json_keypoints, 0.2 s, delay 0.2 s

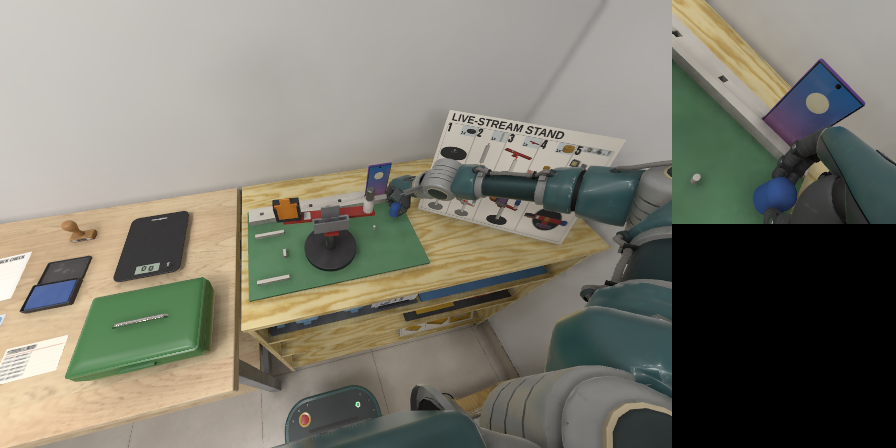R 565 -309 62, 0 0 -100, 99 16 0, 25, tips 15 26 124, 23 66 125, 7 66 125, -10 40 61, -21 39 55. Base. Head -13 53. Camera 126 -22 635, 58 -13 -80, -22 -97 0
{"arm": {"points": [565.0, -308.2, 182.4, 543.1, -312.3, 62.3, 587.2, -305.0, 62.4], "thumb": [15.0, 26.0, 123.7], "index": [23.3, 66.0, 125.1], "middle": [6.6, 65.6, 124.8], "ring": [-9.5, 40.2, 61.4], "little": [-20.6, 39.3, 55.4]}, "base": [0.0, 0.0, 0.000], "head": [-0.226, 0.926]}

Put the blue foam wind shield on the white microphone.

{"arm": {"points": [556.4, -295.7, 272.8, 542.2, -298.5, 152.8, 570.5, -293.8, 152.7], "thumb": [15.7, 32.9, 122.3], "index": [23.1, 62.1, 124.0], "middle": [6.5, 62.5, 123.6], "ring": [-9.5, 40.7, 58.0], "little": [-20.7, 40.0, 52.2]}, "base": [0.0, -0.1, 0.000], "head": [-0.225, 0.926]}
